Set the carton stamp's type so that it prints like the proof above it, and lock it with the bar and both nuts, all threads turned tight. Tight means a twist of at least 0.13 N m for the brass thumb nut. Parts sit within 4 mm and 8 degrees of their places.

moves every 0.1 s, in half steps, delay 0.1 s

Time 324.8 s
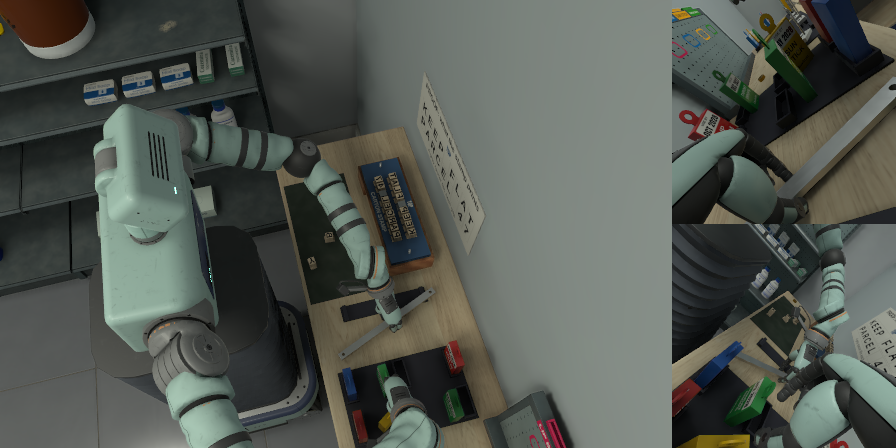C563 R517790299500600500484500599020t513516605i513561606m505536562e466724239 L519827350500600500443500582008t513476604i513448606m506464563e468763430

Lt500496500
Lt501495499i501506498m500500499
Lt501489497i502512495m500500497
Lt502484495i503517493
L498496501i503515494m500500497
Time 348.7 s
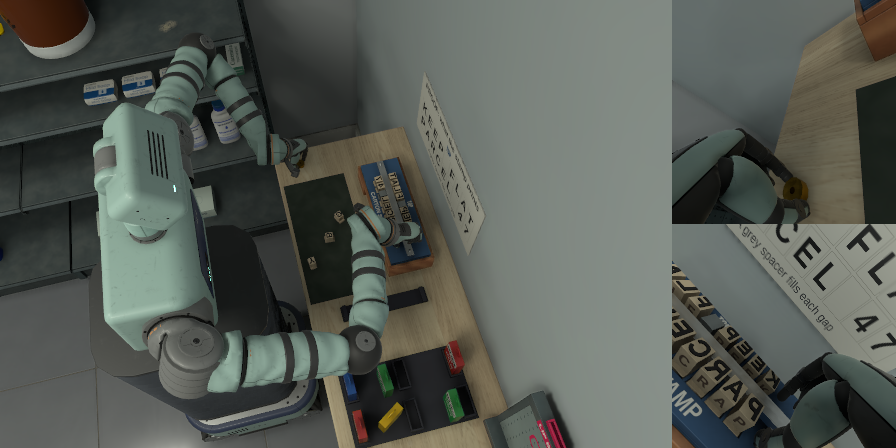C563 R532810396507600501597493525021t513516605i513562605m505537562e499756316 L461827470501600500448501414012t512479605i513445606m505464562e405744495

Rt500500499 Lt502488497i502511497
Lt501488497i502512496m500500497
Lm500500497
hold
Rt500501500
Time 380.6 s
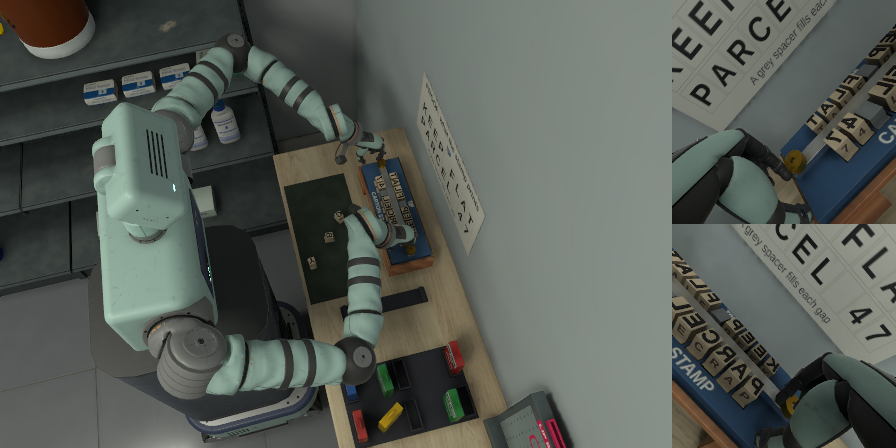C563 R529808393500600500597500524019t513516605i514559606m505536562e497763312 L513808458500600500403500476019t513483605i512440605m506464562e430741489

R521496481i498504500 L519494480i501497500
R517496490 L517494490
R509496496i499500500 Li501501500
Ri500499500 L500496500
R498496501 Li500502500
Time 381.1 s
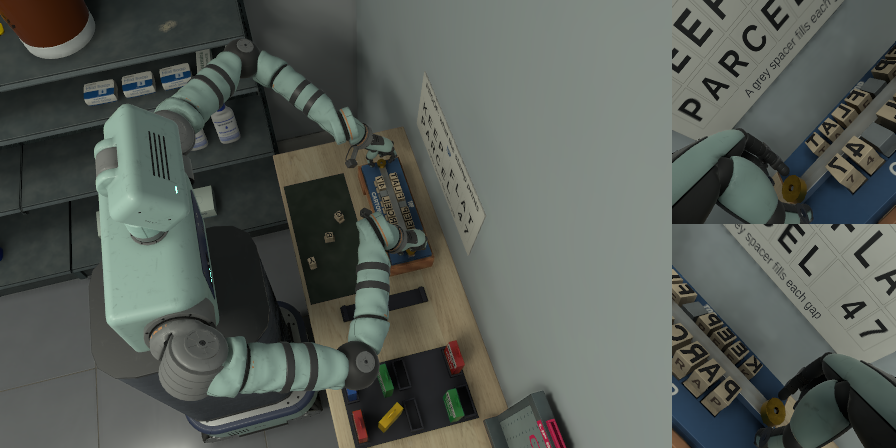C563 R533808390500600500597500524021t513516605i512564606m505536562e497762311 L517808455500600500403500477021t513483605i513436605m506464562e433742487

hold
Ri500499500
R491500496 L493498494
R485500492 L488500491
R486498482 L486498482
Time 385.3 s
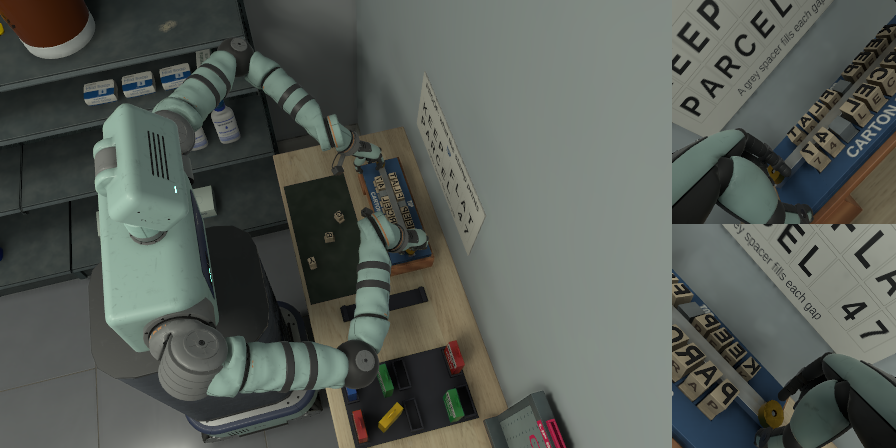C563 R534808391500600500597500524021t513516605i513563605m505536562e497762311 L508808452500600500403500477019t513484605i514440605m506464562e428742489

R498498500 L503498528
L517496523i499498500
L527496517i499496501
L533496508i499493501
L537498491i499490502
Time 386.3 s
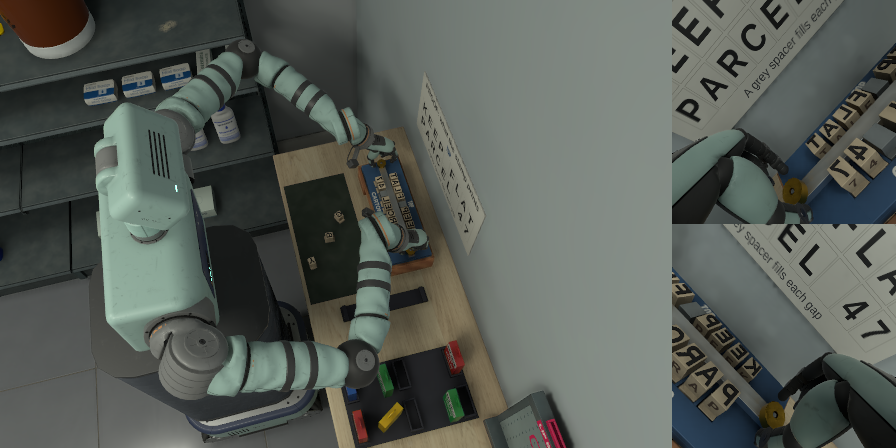C563 R534809390500600500597500524021t513516605i513563605m505536562e497762311 L518808455500600500403500477023t513483605i512432605m506464562e434742487

hold
hold
hold
hold
hold
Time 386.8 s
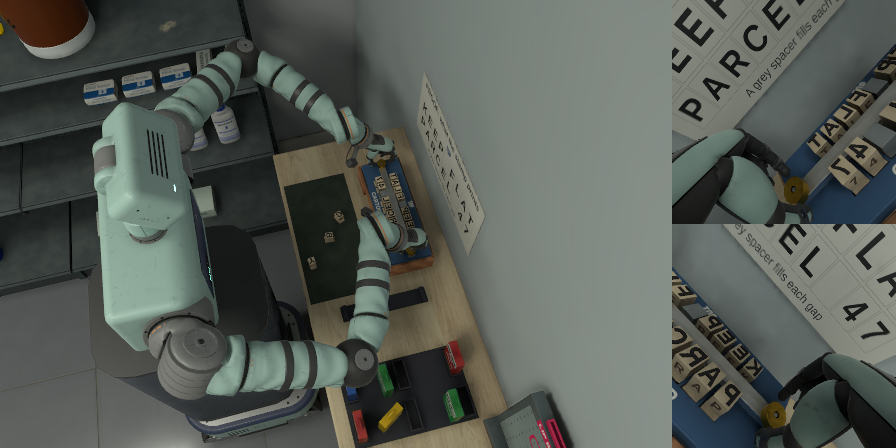C563 R534808391500600500597500524021t513516605i513563605m505536562e497762311 L518808455500600500403500477021t513484605i513437606m506464562e434742487

L499498498
L499498498
hold
hold
R499498498500482498500t500501500i500499500 L499496498500482498500i500501500
R499496496501462496500 L499496498501460496500
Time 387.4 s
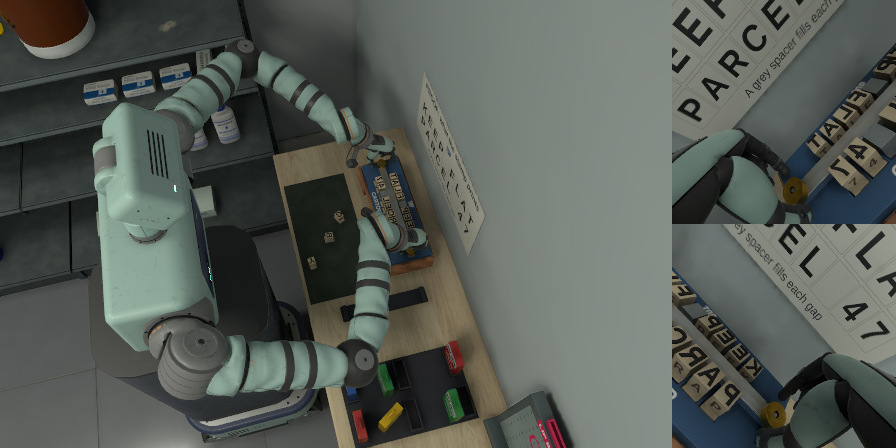C563 R534808391500600500597500526021t513516605i513563605m505536562e498762310 L518808455500600500403500475021t513484605i513437606m506464562e434743486

R498496493503440495500 L499496496503438495500
R497498495506424493500t500504500i500497500 L499496498506424493500t500497500i500503500
R497498495506432493500t500506500i500495500 L499496498508432494500t500495500i500506500e543520468
R499498496505450495500t500506500i500495500 L499498498505450495500t500495500
R499498498502472499500t500506500i500495500 L496498499503474497500t500495500i500506500
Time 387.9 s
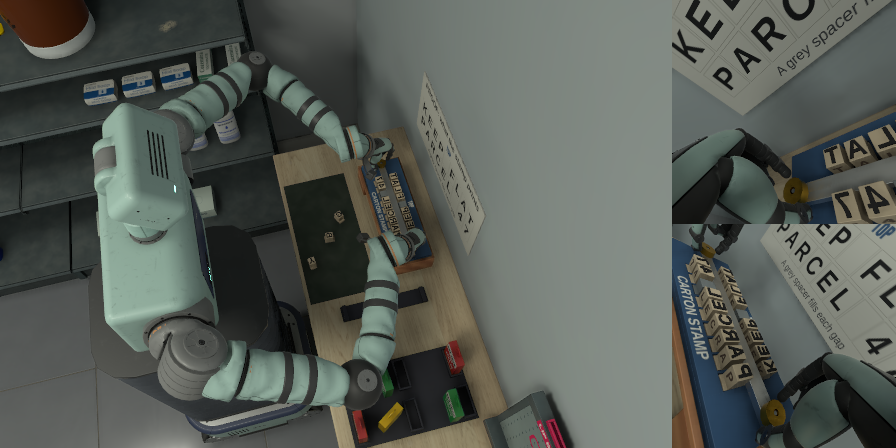C563 R534809390505600505568493573015t513521605i513560605m505536562e499758299 L518808455504600504432506426016t513481605i513441606m506464562e443748480

Rt500506500i500495500 L496498499t500495500i500506500
Rt499500499i500495500 L498498500502498500500t500495500i500506500
R498496500500504500500t499504498i500497499 L498498500502502500500t500497499i500505499
R498498500500514500500t500511497i501491498m500500499 L498498500500514500500t500491497i501510496m500500498
R498498500500530500500t501517495i502486495m500500497 L498498500500530500500t501484495i502516494m500500497
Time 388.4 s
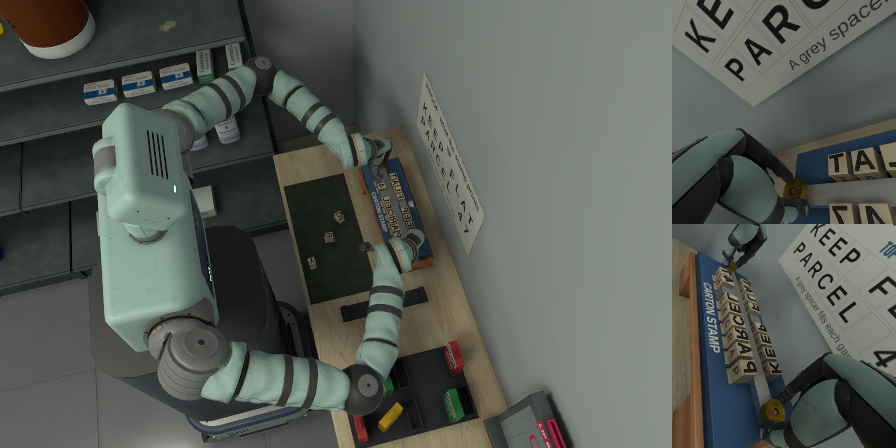C563 R534809390505600505564493577011t513523605i513556606m505536562e499759299 L518808455505600506437508423011t513478605i513445606m506464562e443748480

R498496500500556500500t502519495i503484495 L496498499500556502500t502483495
R498496500500580500500m500500497e490528549 L496498499500580502500t501483495i503516495m500500497
R498496501500594500500i502485495m500500497 L498496500498594500500t499484495m500500497
R500496502500598498500 L498498500498598500500t497485495i503517494e462460528
R500496500500592498500t504518494m500500497 L498498500500594500500t495486496m500500497
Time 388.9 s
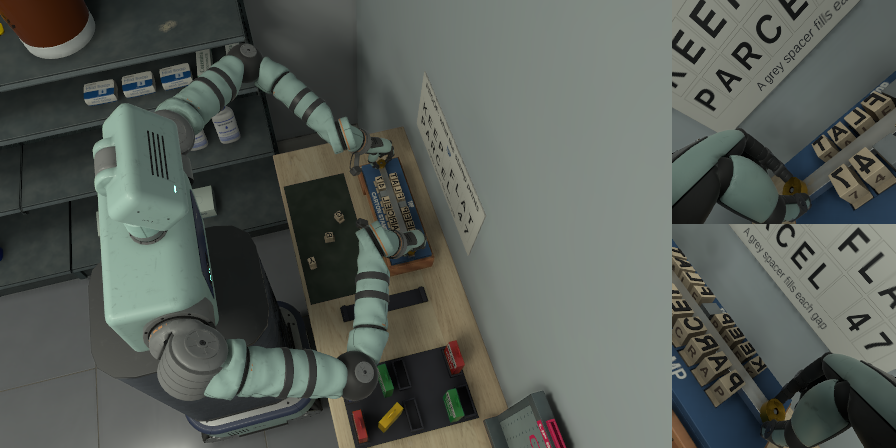C563 R534809390506600502595494531009t511524605i514555605m505536558e496765308 L518808455506600503405506469009t517476604i513446605m506463558e433744487

R500496500499584498500 L499498498498586500500
R500496498498566500500e471512575 L500496498498568500500e517450496
R500496498498546500500m500500498 L502494500499546498500t491487496m500500498
R499496498499526498500 L502496499500526498500
R499496496500510498500 L500496498
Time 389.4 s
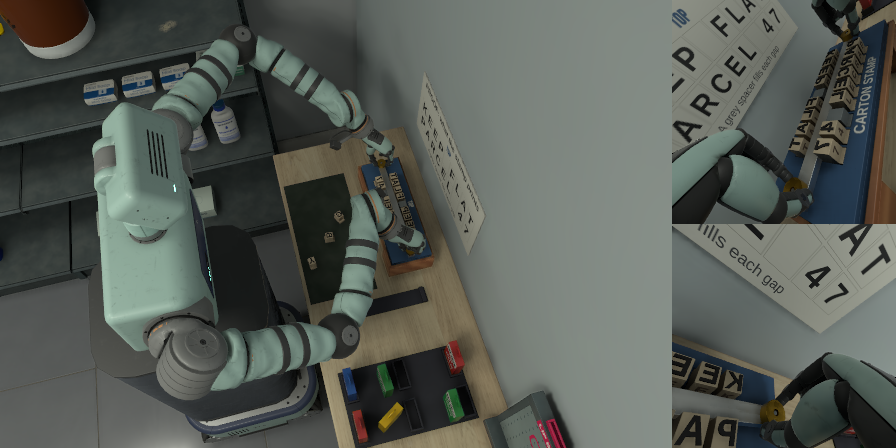C563 R534809391506600498592493461009t512523605i513554605m505537555e488771329 L518808455507600497408507539007t521475604i513447605m506463554e433732488

R501496496500502500500m500501498 Lt487486495i503516494m500499499
hold
Rt502517495i502488496 Lt493488496i503515495
Rt501508498i501494498m500500501 Lt494494498i501507498
R501494496t500499500i500501500 L500494500t500501500i500499500m500501501
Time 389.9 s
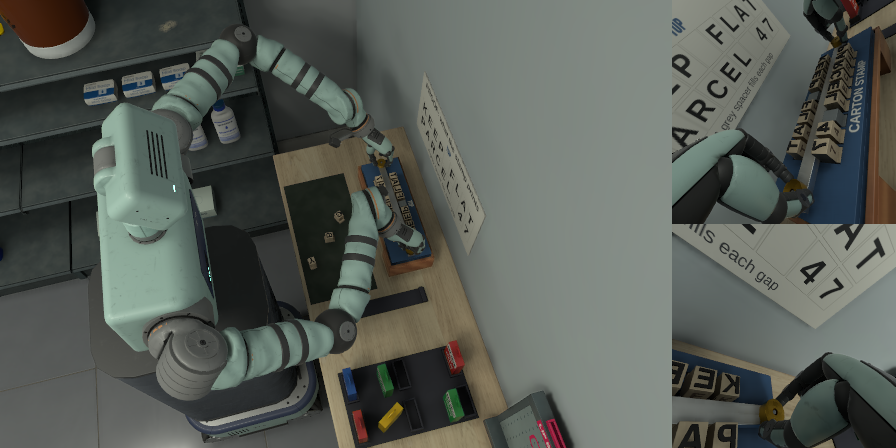C563 R533809391506600497591493459010t513523605i513554605m505537553e488771329 L518808455507600498409507541008t521475604i513447605m506462553e433732488

Rt500499500
Rt500499500i500502500m500499500 Lt499501500i500498500
R499496498500492500500t500499500i500503500 L497496497500492500500t498502500i500498500
R499496498500478500500t500498499i500504500 L497496497500478502500t498504500i500496500
R499496498500456500500t500496499i500505500m500500504 L498498493500460502500t493507500i500494500m500500504
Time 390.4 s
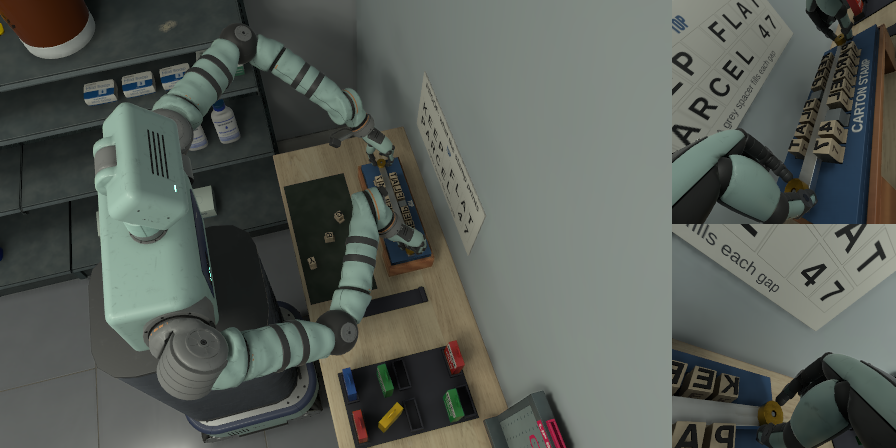C563 R534808391507600498594493467015t513519605i513557605m505536554e489771327 L518808456506600498406507534012t522478604i513444605m506463554e433731488

R499498496500434500500m500500505 L498496493500440500500t492506500m500500505
R497498495500416500500t500498500m500500505e540466413 L499496496500428498500t493503500m500500505
R497496495502402500500m500500505 L500494498500422498500m499500505
R499496496501398502500t500501500m500500504 L500494498500430498500t497495500i500505500m499500504
R499496498500402502500 L501496496500450498500i500505500
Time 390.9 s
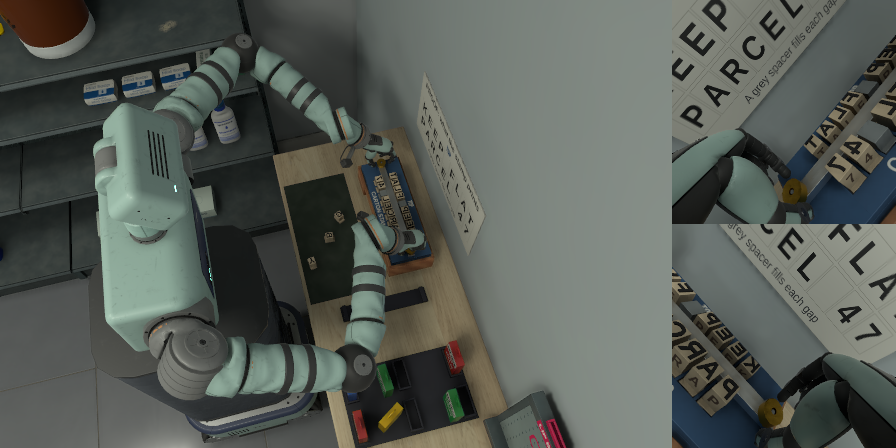C563 R534808390507600503590493543020t513516605i513561605m505536561e498763305 L518808455507600502404507472018t514483604i513440605m505464561e434740487

R499498498502420500500t500506500i500496500 L499500498502472500500
R498496500502446500500t500505500 L496500499502488500500t500496500i500505500
R498496500502470500500t500505500 Lt500502500i500505500
R498498500502488500500t500504500i500496500 Li500505500
Rt500504500i500496500 Lt500497500i500504499
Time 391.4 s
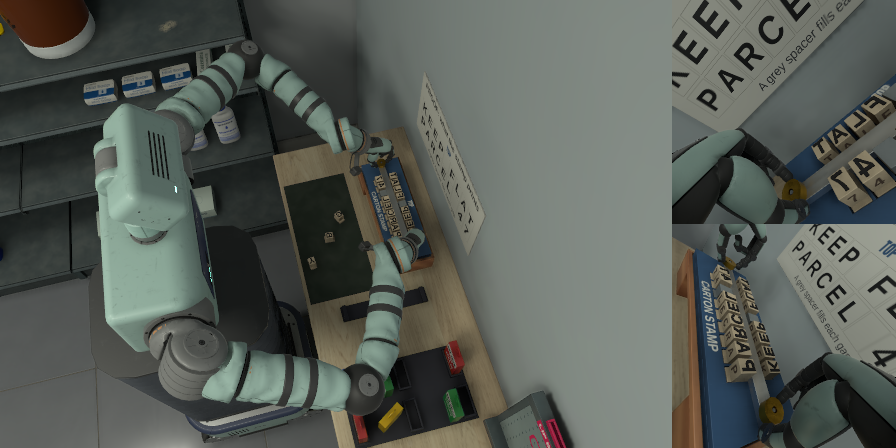C563 R534809390505600506562493578012t513522604i513558605m505536562e499758298 L518808455507600503409508460013t512480604i513445606m505464562e436742486

Rt500504500i500501500 L499496498t501490498i501509497m500500498
R497496497500508500500t500502499i500498499 Lt502484496i503515494m500500497
R497498497500520500500t501507498i501493498m500500499e500502510 Lt502484496
R498498500500542500500t501511496i502486496m500500497 Lt502484496i503516495m500500497
R498496500500570500500t501513496i502486496 Lm500500497
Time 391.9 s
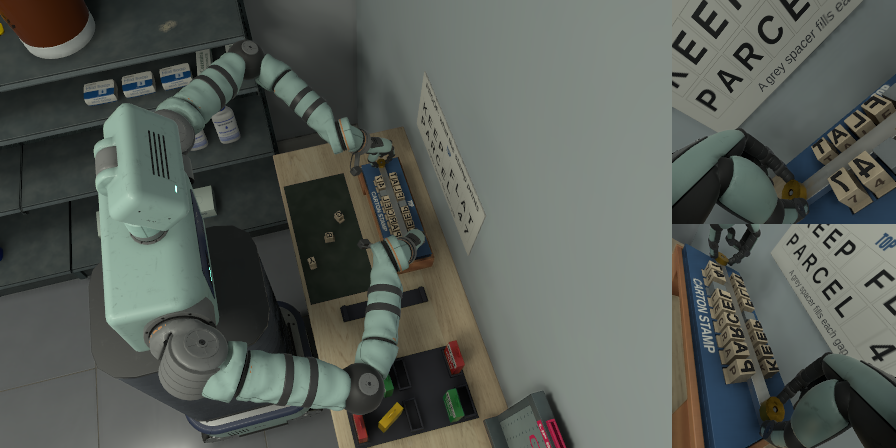C563 R534809390505600505570493571010t513524604i513556605m505536561e499758299 L518808455507600503409507460010t513478604i514447605m505464559e436742486

R498496500500590500500t502514496i502485496m500500497 Lt501489497i500510497
R498496501500598500500i502486496m500500497 Lt501494499i499506498m500500497
R500496502500598498500t503515496
R500496500499594498500m500500497e468526595 Lm500500498
R498496500498580500500 Li501508498m500499498
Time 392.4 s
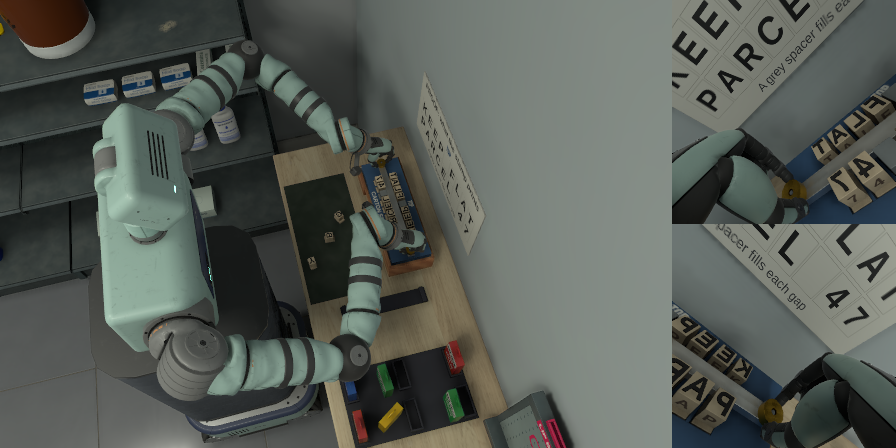C563 R534809390506600500599494486009t511523604i514553605m505536557e492769320 L518808455507600503409507460011t513478604i513446605m505463555e436742486

R498496500499556498500
R499496498499532498500t505517495i501489497m500500498
Lt501492498i501509498
R500496498500504500500 Lm500500499
hold
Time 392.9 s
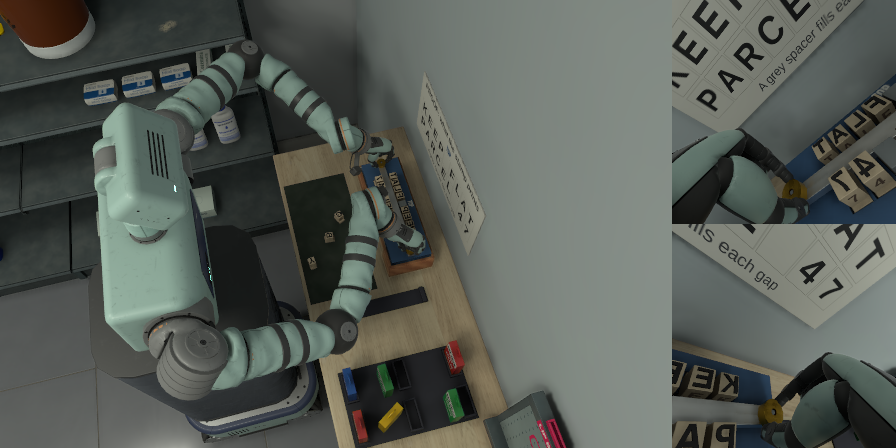C563 R533809390506600497591493459009t511523604i513553605m505536554e488771329 L518808455507600503409507460011t513478604i513446606m505462554e436742486

Rt506517495m500501499 Li502510497
Rt503509498i501494498 Lt501491498
Rt499500500i501500500m500500501
R500494498t500499500i500501500m500499501 Li501511497
Rt500499500i500502500 Lt501490498
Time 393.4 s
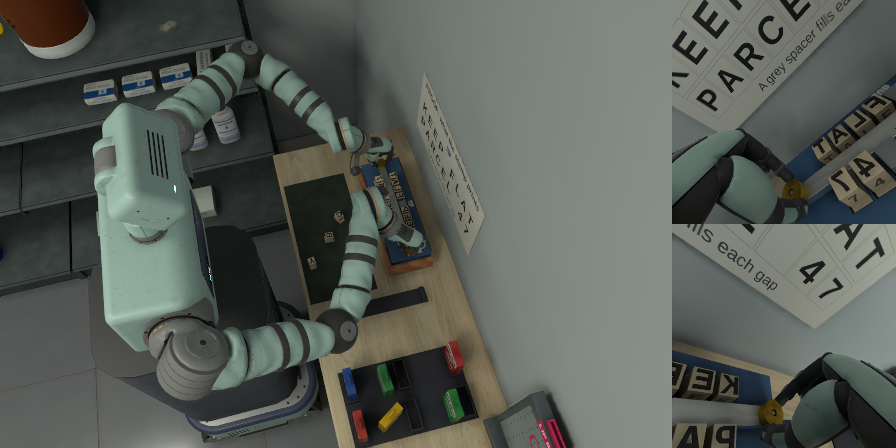C563 R534808390506600497591493459012t510521605i514554605m505537554e488771329 L518808455507600503409507460011t513478604i513446605m505463553e436742486

R499496498500492500500t501499500i500502500 Lt501490497
R499496498500480500500t501498500i500503500 Lt501489497
R499496498500460500500t502496499i500505500m500500503 Li502511496
R499498496500434500500i499505500m500500505e536476429 Li502512496
R499498498500412500500t502498500m500500505 Lt501488497
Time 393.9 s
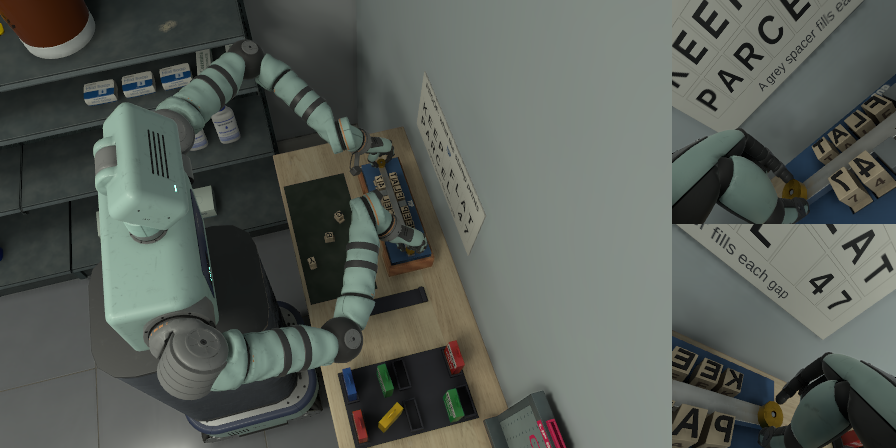C563 R534808391507600499599493489018t511517604i513560605m505536556e493768320 L518808455507600503409507460011t513478604i513447605m505463553e436742486

R497498497502398500500m500500505
R497496497502396500500
R497496497500402500500m500501503 Lt501487497i502513496
R499496498502420500500t500506500i500496500
R500494498502446500500e512470476 Lt502487496
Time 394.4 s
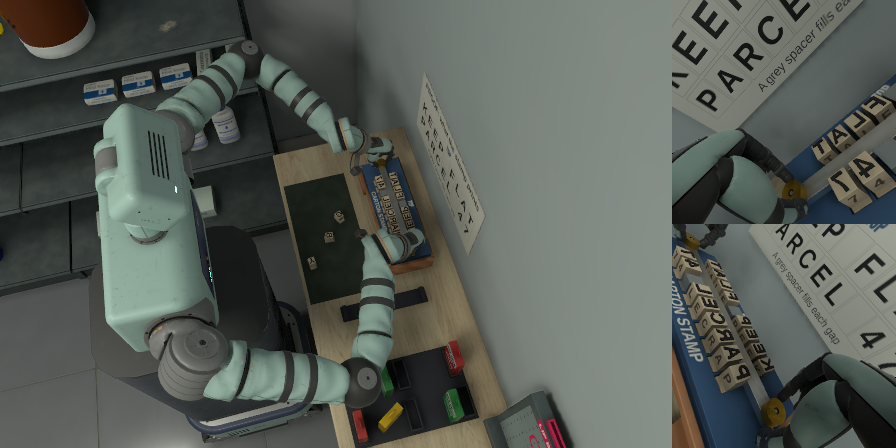C563 R533809391506600505572493570019t513517605i513561605m505537562e499759300 L518808455507600503409507460011t512478604i513447605m505463553e436742486

R498496500502470500500i500496500 Lt502486496
Rt500505500i500496500 Li502514495
Rt500504500i500496500
R499496498t500499500i500498500
R499496498500508502500t501505499i501495499m500500499 Lt502485496
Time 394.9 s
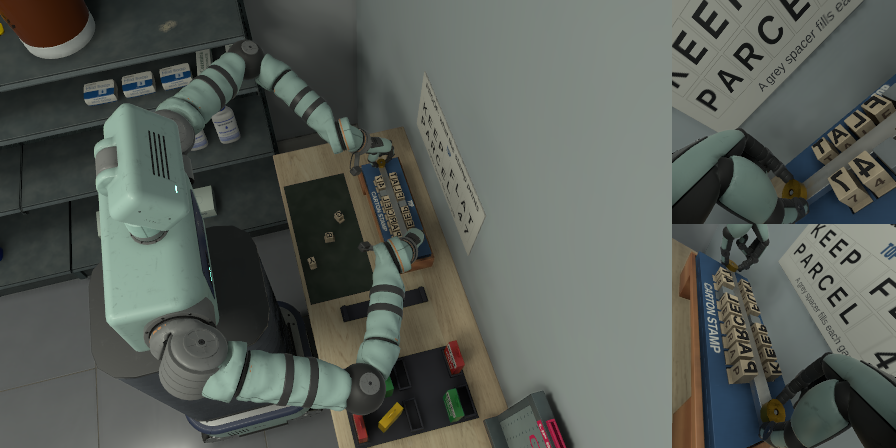C563 R534809391505600506562492578012t512523605i513557605m505537562e500757298 L518808455507600503409507460010t513477604i513447605m505463553e436742486

R498498500500520502500t501511497i502489497m500500497 Li503515495
R498498500500542500500t502516495i503485495
R498496500500570500500i502486495m500500497
R499496498500590500500t503516495i502485495m500500497
R498496500500598498500i501485495 Lt501490497i500510497
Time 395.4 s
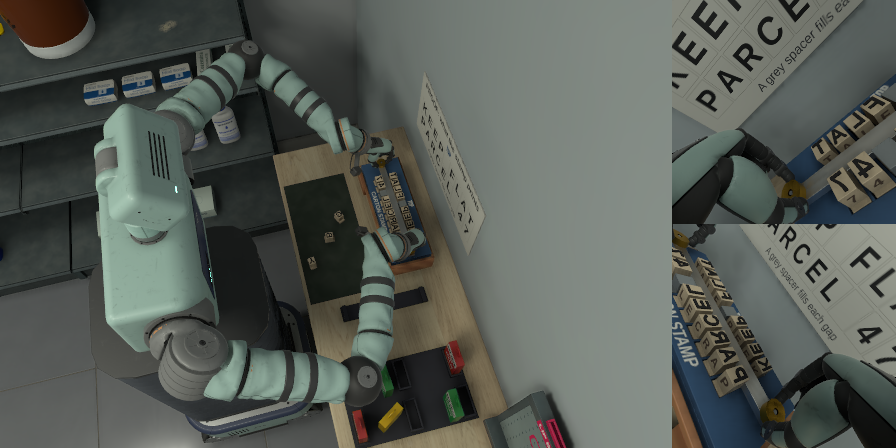C563 R534809391505600503592494539009t512524604i514555605m506537558e498763306 L518808455507600503409507460010t513477604i514447605m505463553e436742486

R500496500499598498500m500500497e473532590 Lt501494498i500506498
R500496500499596498500
R498496500499580498500
R498496500499556498500t508517495i501488496m500500498 Lt501493499
R499496498498532500500
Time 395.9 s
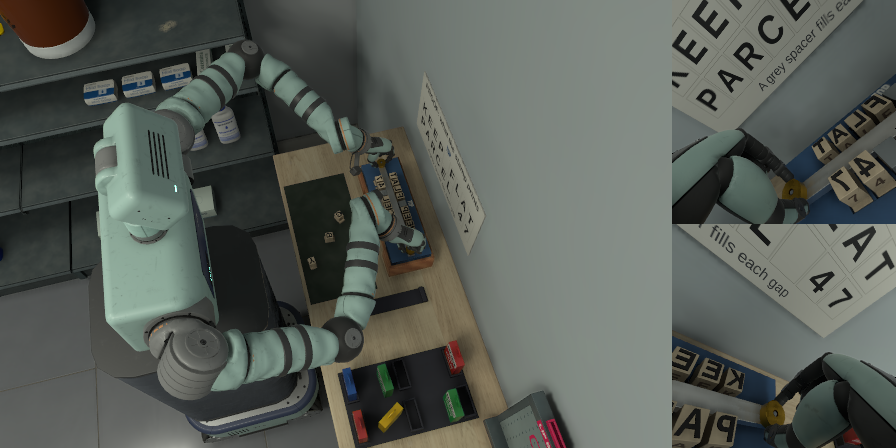C563 R534809391506600498593493465009t507523604i514553605m506537555e489770327 L518808455507600503409507460011t513478604i513446605m505463553e436742486

R497496495500514500500
Rt510517495m500501498
Lt501491498i501508498
R499496498
hold
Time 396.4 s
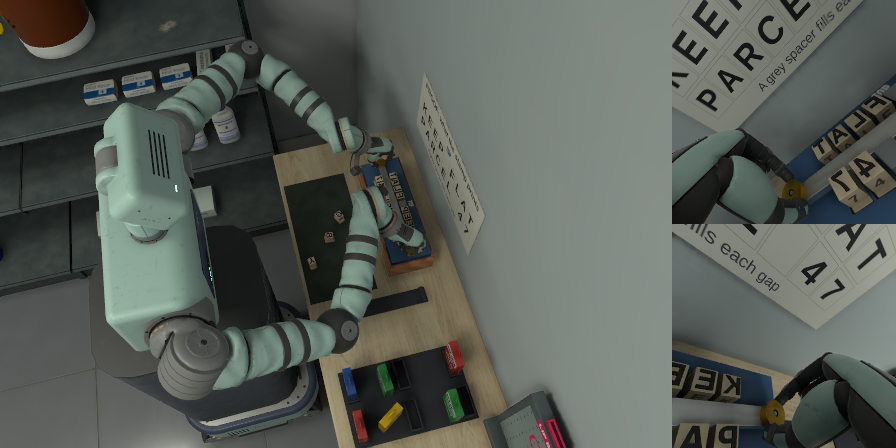C563 R534809391506600497591493460010t509523604i514554605m506538553e488770329 L518808455507600503409507460011t513478604i514446605m505463553e436742486

Rt510517495
hold
hold
R501494496t511518495
hold
Lt501493498i500507498
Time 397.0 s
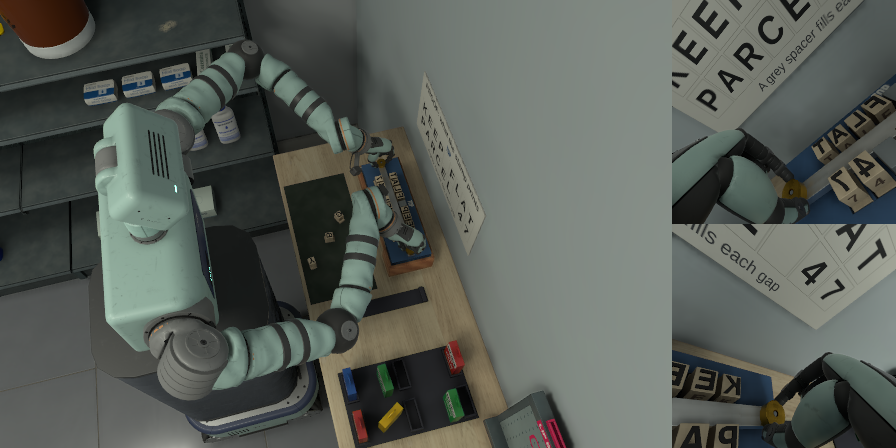C563 R534809391506600497591493460010t510523604i514553605m506538553e488770329 L518808455507600503409507460011t513478604i514446605m505463553e436742486

hold
hold
R499494498t506509498i500494499
R499492498t500501500i500501500
Rt500499500 Lt501491498i501508498
R499494498500500498500t500499500i500502500e506490500 Li501509498
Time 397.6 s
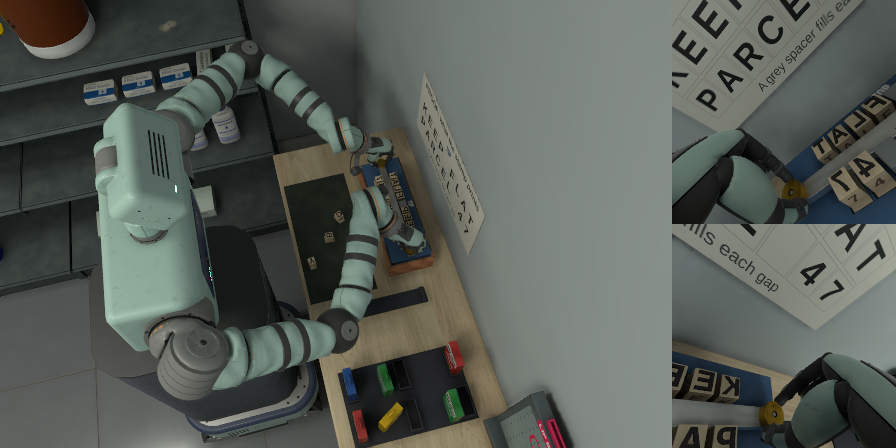C563 R534808391506600497591493460013t509521605i514555605m506538553e488770329 L518808455507600503409507460011t513478604i513446605m505463553e436742486

R499496498500488498500t502499500i500502500
R499496498500472500500t502498500i500503500 Lt501490498
R499496498500446500500t503495500i500504500m500499504 Li502510497
R499496496500422500500i500504500m500498506
R497498495500404502500t502498500i499504501m500498506
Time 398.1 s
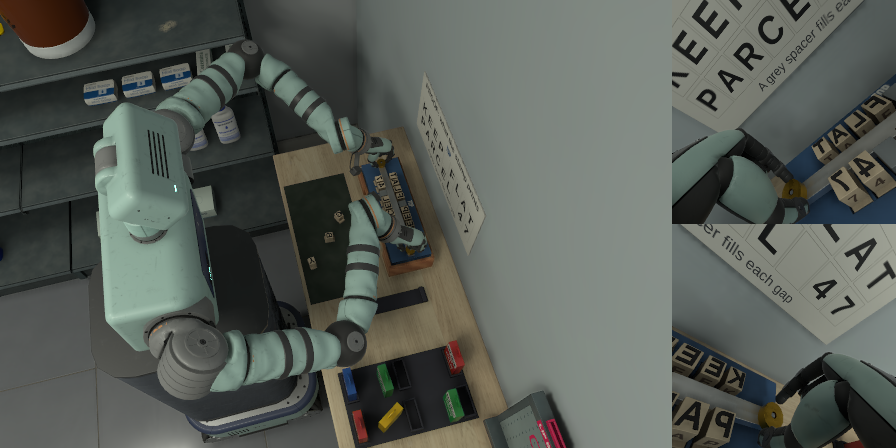C563 R534808391508600500600492497019t511516605i514559605m506537556e494767317 L518808455507600503409507460011t513478604i513446605m505463553e436742486

R497498495500396502500m500500505e531458409 Lt501489497i501510497
R499496498502400500500t501501500m500500504
R499496498502410500500t501505500i500497500 Lt501491498i501508498
R499496498502432500500t500506500i500493500m500500502 Lt501493498i501506498
R499496498502458500500t500506500
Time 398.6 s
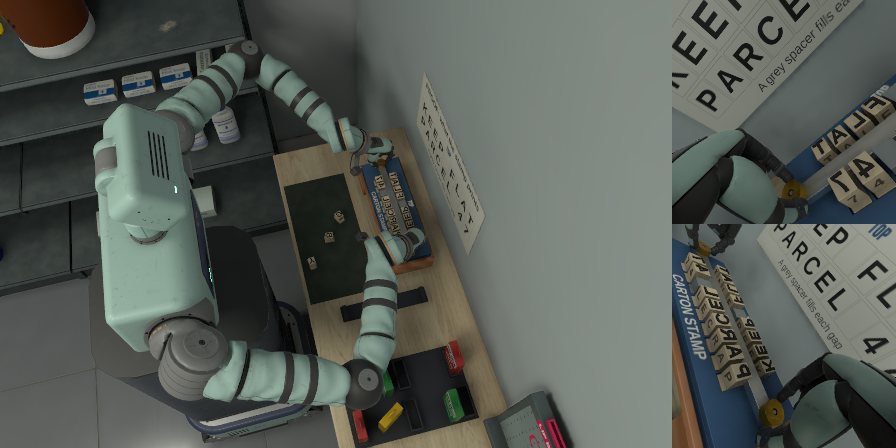C563 R534808391506600504572493569017t513518605i513560606m506536561e499759301 L518808455507600503409507460011t513478604i513446605m505463553e436742486

R499496498502480500500t500505500i500493500
R498496500t500505500i500498500
Rt500503499i500494498
R498498500500502500500t501509497i502489496m500500499
R496498499500514500500t502515495i503483494m500500497
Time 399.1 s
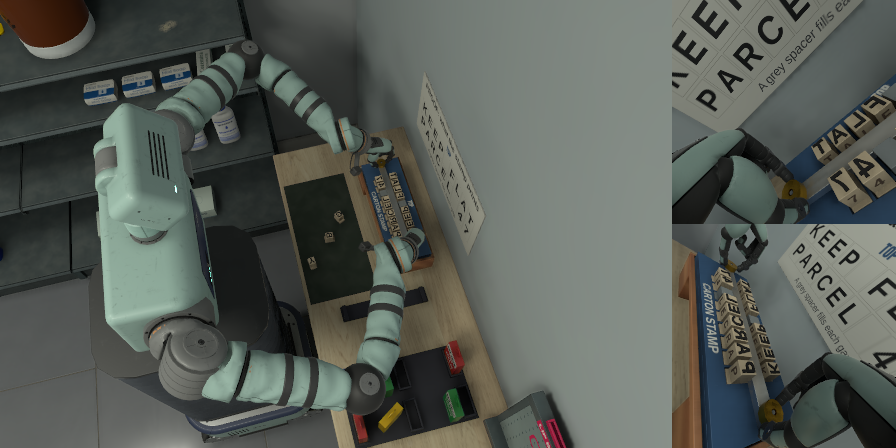C563 R534808391505600506562492578011t513522605i513555605m506536562e500757298 L518808455507600503409507460011t513478604i513446605m505463553e436742486

R496498499500530502500t502517495i503483494
R496496499500556502500m500500497
R498496500500582500500m500500497
R498496500500596498500e484532570
R500496500500600498500t507516496m500500497
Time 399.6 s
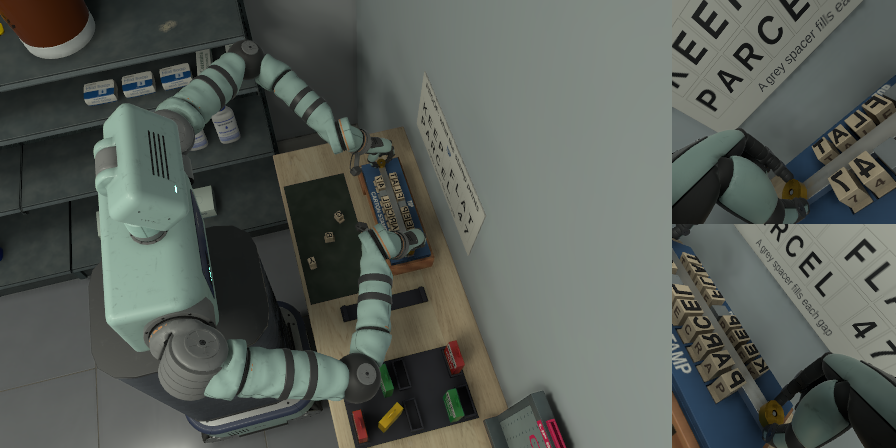C563 R534809391506600503595494531009t507523604i514553605m506537557e497763308 L518808455507600503409507460011t513478604i513446605m505463553e436742486

R500496500500598498500
R498496500499590498500t512516496i501487496m500500497
R496496499499568498500e470514577
R496496499499546498500t516517495m500500498
R496494499500524500500
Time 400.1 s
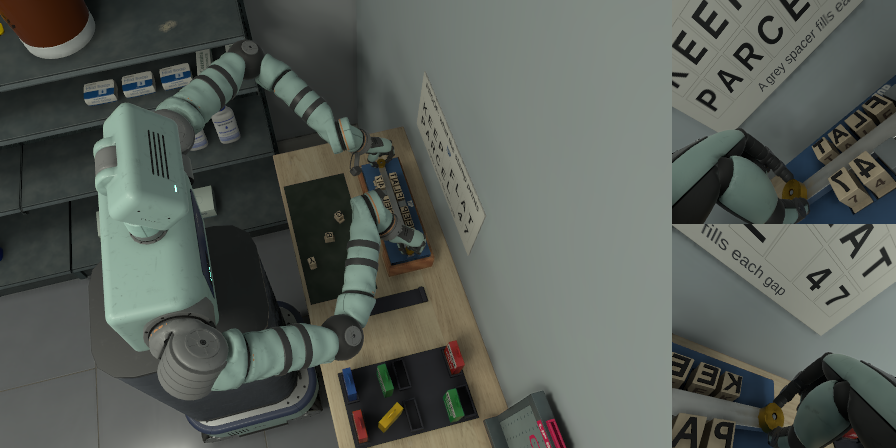C563 R534809391506600498594493466007t503524603i514551605m506537554e491769325 L518808455507600503409507460011t513478604i513446605m505463553e436742486

hold
Rt518516496m500501499
R498496500
hold
Rt513512498i501491497 Lt500494499i500505499
R498494500t505504500i500497499 Lt500498500i500502500
Rt500499500i500501500 Lt500501500i500499500
R498494500t500499500 Lt500501500i500499500
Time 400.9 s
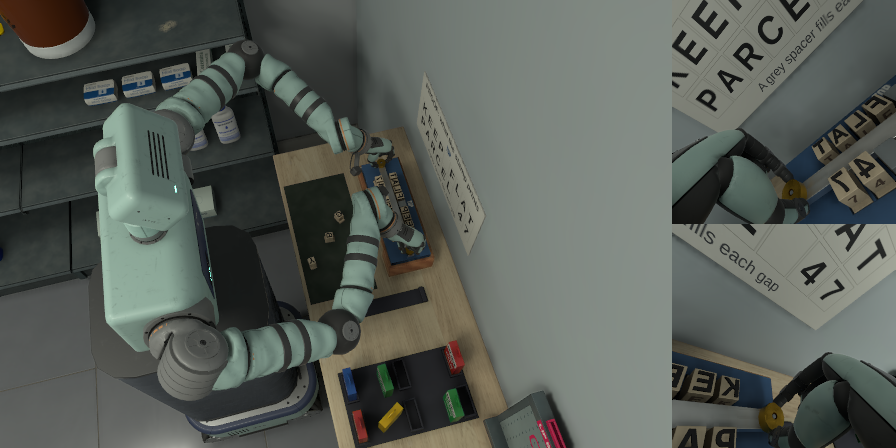C563 R534809391506600498592494460008t502523603i514552605m506538553e489769329 L518808455507600503409507460012t513479604i513445605m505463553e436742486

Rt502498500i500502500 Lt500502500i500498500
R497494497500490498500t503497500i500502500 Lt500502500i500497500
R497496497500472498500t504494501i499507500m500499502 Lt500505500i500494500m500500501
R499496496500450500500t508491501i499510500m500499505 L499494498t500504500m500501505
R499496496500432500500t508495501i499508500m500498506e534474430 Li500496500m500500505
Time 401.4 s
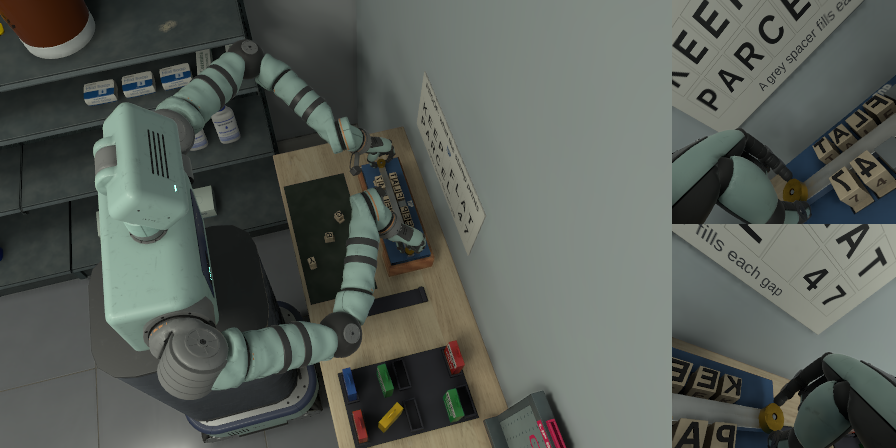C563 R534808391507600499596493474015t504519603i514557605m506537554e492768322 L518808455507600503409507460018t513482604i513441605m505463553e436742486

R499496496500422500500t507498501i499504500m500499506 Lt500501500m500500505
R499496496500422502500m499500505 Li500499500m500500505
R499496496500440500500t502501500
R499496498502462500500 Lm500500503
R498498500502480500500t501500500m500501501 Lm500500502
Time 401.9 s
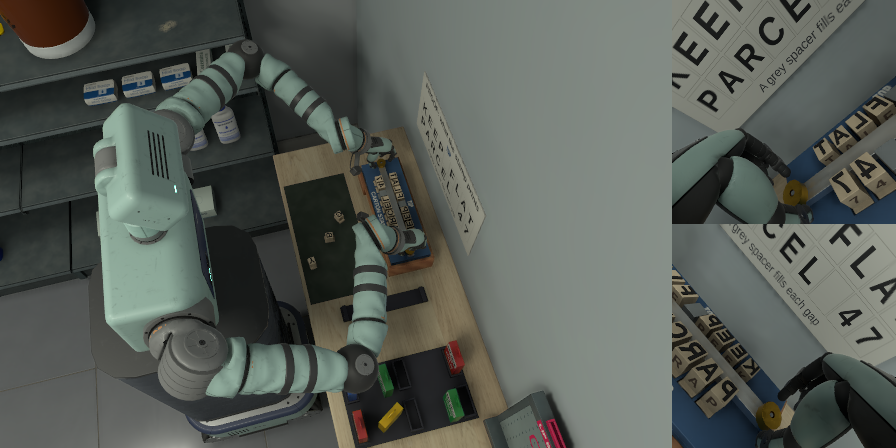C563 R534808391507600502593492535021t512516604i513563605m505536561e498762306 L518808455507600503409507460021t513484604i513438605m505463561e436741486

Rt501500500
R499496498
hold
hold
Lt500503501i500496501m500500504
Lt500510501i501487501m499498517
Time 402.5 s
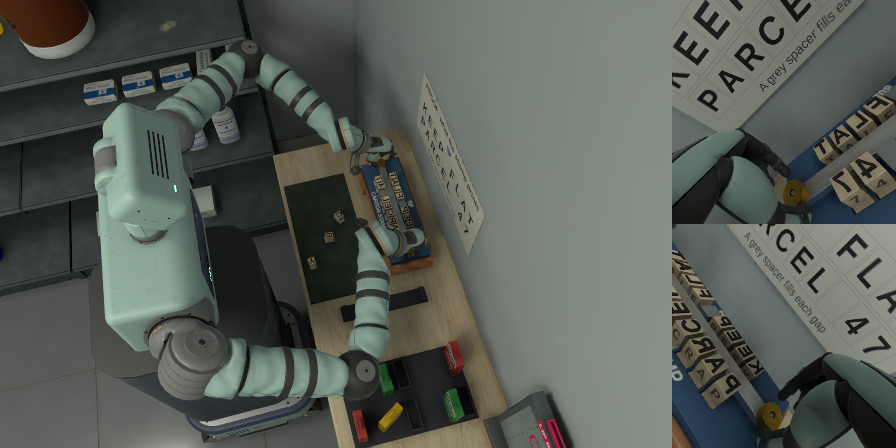C563 R534808391507600503591492540021t512516604i513563605m505537562e498762306 L518808455507600503409507460021t513484604i513438605m505464562e436741486

Lt500519500i504480500m499480535
Lt500523499i504481499m498453538
Lt500518498i505486498m501454526
Li504492498m501464509
Lm502483500
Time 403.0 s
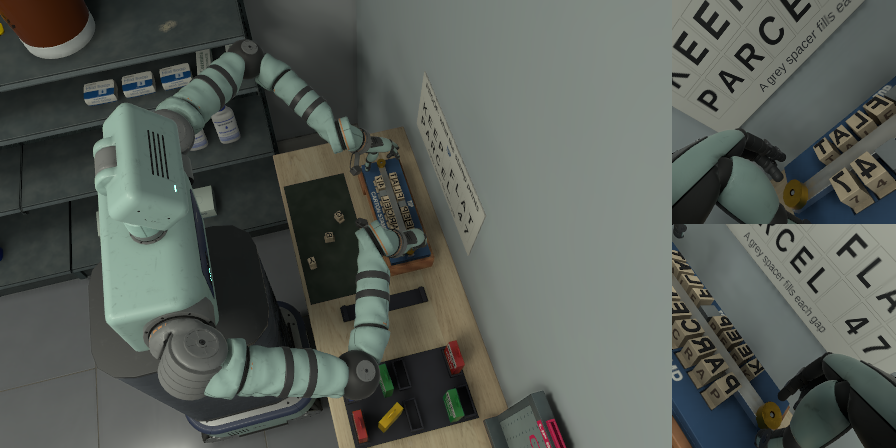C563 R534808391507600503591492540021t512516604i513563605m505537562e498762306 L518808455507600503409507460078t513508604i518414605m504422606e436741486

hold
hold
hold
Rt500497501i500504501m500500504
Rt500489501i502512501m499502517
Rt500480500i505521500m499519535
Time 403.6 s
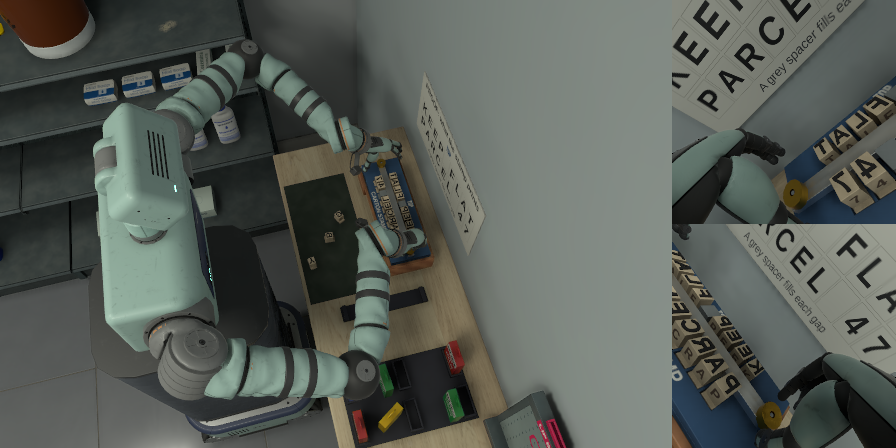C563 R534808391507600503591492540024t512514605i513565606m505536564e498762306 L518808455507600503409507460081t512511603i520411604m506411605e436741486

Rt500478498i504519499m499547538
Rt500483498i505515498m501546526
Rm501536510
Rm501518501
hold
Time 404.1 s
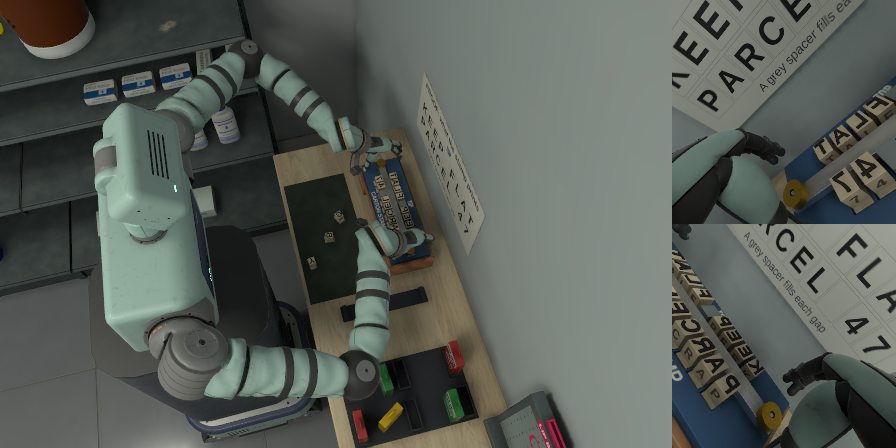C563 R534808391507600503591492540081t512490603i519588605m505584606e498762306 L518808455507600503409507460081t512511603i520411604m506411605e436741486

Ri501501500
Rt500506501i501497500m500498499 Lt500497501i500506501m500504500
Rt500511501i500492501m500492499 Lt500492501i500512501m500509500
Rt500514501i500487501m500488500 Lt500489501i500515501m500513500
Rt500512500i500487500m500488500 Lt500488500i500513500m500513500
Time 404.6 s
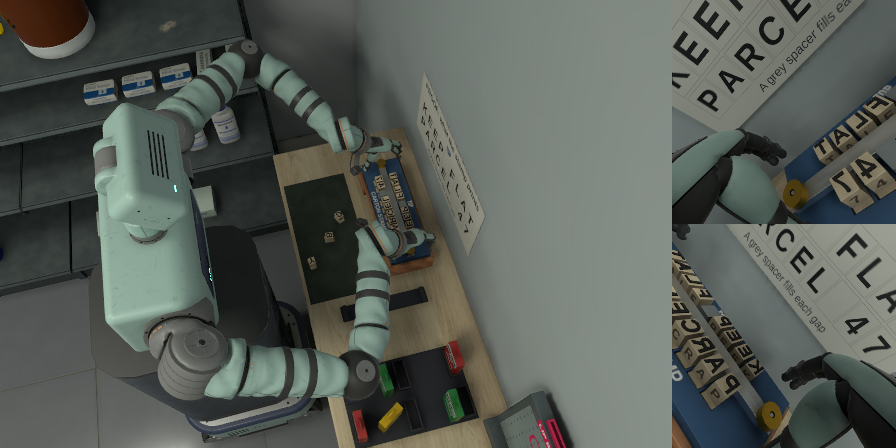C563 R534808391507600503591492540074t512497605i520583605m505585605e498762306 L518808455507600503409507460075t512506604i520420605m506417605e436741486

Rt500511500i500488500m500487500 Lt500488500i500512500m500513500
Rt500512500i500489500m500488500 Lt500488500i500511500m500512500
Rt500507500i500490500m500488500 Lt500487500i500505500m500511500
Rt500506500i500495500m500495500 Lt500495500i500505500m500505500
Rt500504500i500496500m500495500 Lt500496500m500504500
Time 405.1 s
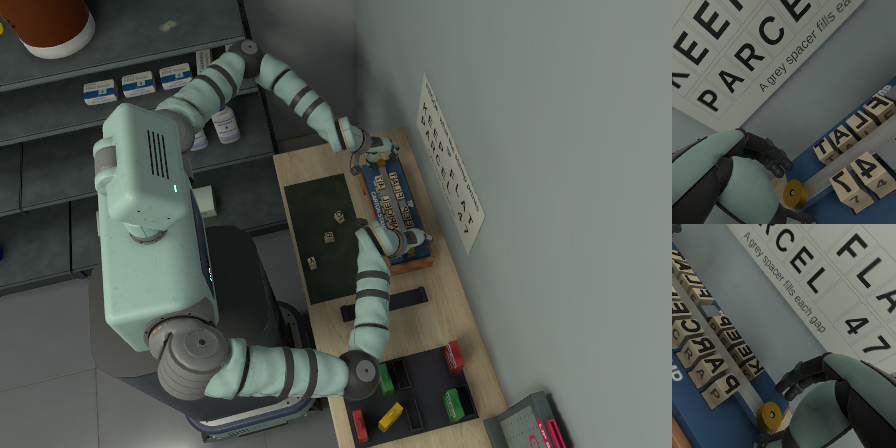C563 R534808391507600503591492540040t512513605i520565605m505566605e498762306 L518808455507600503409507460040t513488605i520435605m506435605e436741486

Ri500499500m500499500 Lt500501500i500501500m500500501
Rt501507499i500496499m500496499 Lt500496500i500502500m500502500
Rt500501500i500499500m500499500 Lt500499500i501500500m500501500
Lt500496500i500502500m500502500
Lt500499500i500499500m499500500
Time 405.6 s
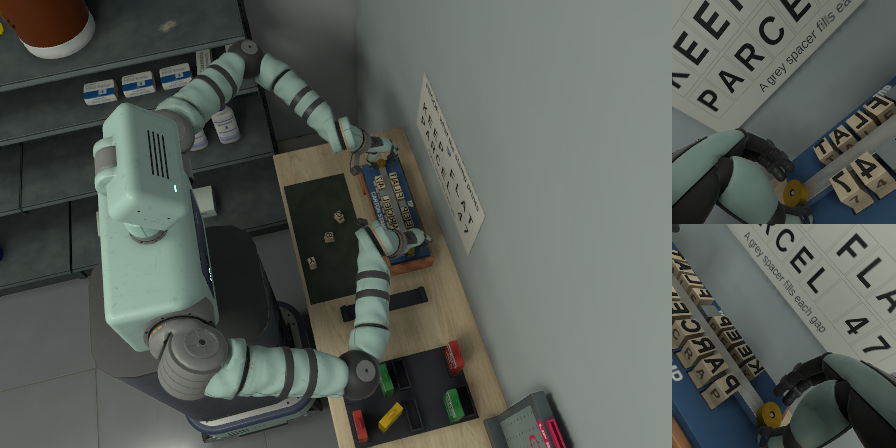C563 R534808391507600503591492540034t512517605i520563605m505563605e498762306 L518808455507600503409507460034t513484605i520437605m505438605e436741486

Lt500499500m500499500
Rt500499500 Li500499500m500499500
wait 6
L499496498500498500500
R499498498500492500500 L499496498500492500500
R499498498500482500500 L499496498500482500500
R499496498500470500500 L499496498500472500500
R499496498500464500500 L499498498500464500500
